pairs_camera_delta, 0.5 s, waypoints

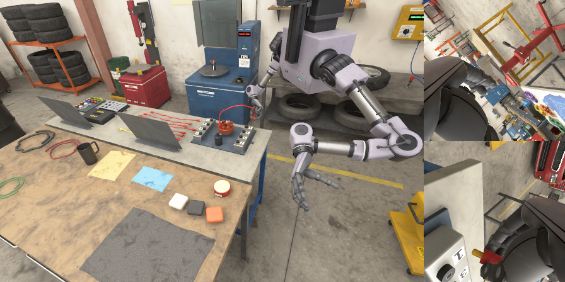R 307 -170 1642, -47 86 -21, 88 43 -19, 11, tips 15 33 124, 22 59 126, 5 59 125, -12 43 56, -28 41 51. L 331 169 677, 50 64 -59, 83 -55 10, 96, tips 15 12 123, 26 -105 124, 5 -106 125, -16 -106 122, -40 -102 103. Base. Camera 1019, -8 -79 -61

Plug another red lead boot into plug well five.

R: position x=-16 y=+46 z=-59 rotation rx=-11.9 ry=+22.1 rz=+23.2 grip=-10 thumb thumb_x=+4 thumb_y=+31 thumb_z=-14 index index_x=-2 index_y=-19 index_z=-8 middle middle_x=+0 middle_y=-13 middle_z=-6 ring ring_x=+0 ring_y=+0 ring_z=+0 little little_x=+0 little_y=+0 little_z=+0 | L: position x=+0 y=+0 z=+0 | base forward=+0 left=+0 turn_left=+0.0
